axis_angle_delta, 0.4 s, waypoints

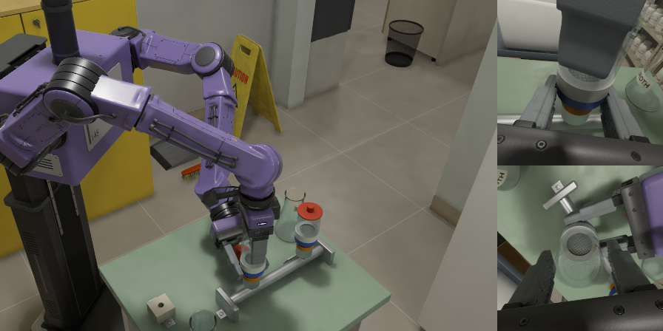R 581 -238 173, 1 0 -100, -50 87 0, 63. L 579 -235 97, 64 -70 -31, -73 -68 0, 52. Base. Camera 744 -953 955, -19 76 -62, 96 28 4

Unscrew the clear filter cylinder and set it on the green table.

right position: 0.2 0.0 -0.1; rotation: -0.03 -0.01 1.00 11.7; gripper: 4.6
left position: 0.1 -0.1 -0.6; rotation: 0.57 0.81 -0.14 0.8; gripper: 4.3
base: 0.0 0.0 0.0
